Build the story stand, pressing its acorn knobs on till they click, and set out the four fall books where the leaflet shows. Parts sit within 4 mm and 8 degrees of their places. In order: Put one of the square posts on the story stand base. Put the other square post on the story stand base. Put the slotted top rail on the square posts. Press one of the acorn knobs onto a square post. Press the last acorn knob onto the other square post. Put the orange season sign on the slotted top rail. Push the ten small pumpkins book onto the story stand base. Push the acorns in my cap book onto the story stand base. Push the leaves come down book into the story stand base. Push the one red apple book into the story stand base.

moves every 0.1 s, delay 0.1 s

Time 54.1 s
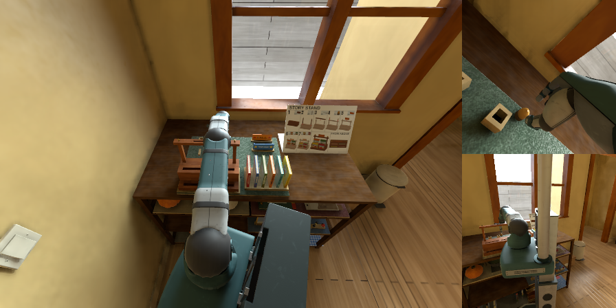C547 R486692480501600507499493600022t515521624i515573625m506544575e488608366 E430547

R499520499
R500515499
R500508500
hold
hold
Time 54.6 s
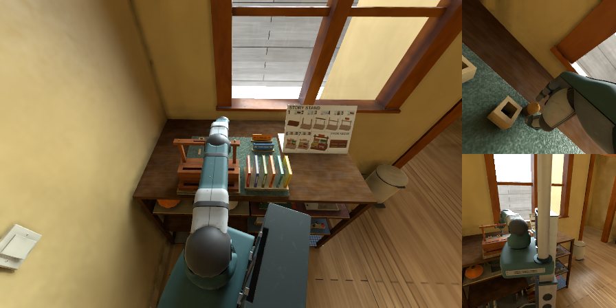C547 R486700480501600507499493600022t515521624i515573625m506544575e488616366 E430547

Rt500505500i500496500
hold
Ri500496500
Rt500504500i500496500
Ri500496500
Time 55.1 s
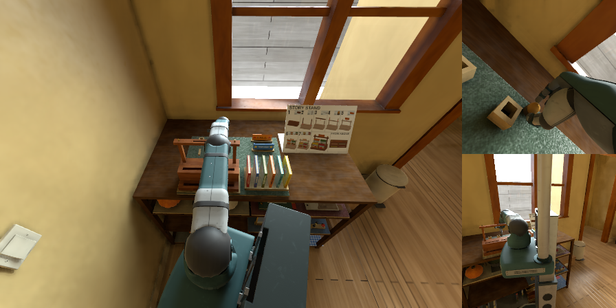C547 R486700480501600507499493600015t515526624i515569625m506544575e488616366 E430547

Rt500504500i500496500
Rt500504500i500496500
Rt500504500i500496500
Rt500506498i501493498m500500499
Rt502522492i504478491m500500497
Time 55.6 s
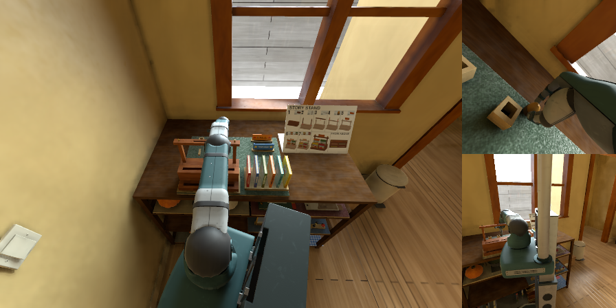C547 R486700480501600507499493600010t515530625i515565626m506544574e488615366 E430547

Rt504536483i507465482
Rt505539480i507463480m500500497
Rt505539480i507463480m500500497
Rm500500497
Ri508463479m500500497
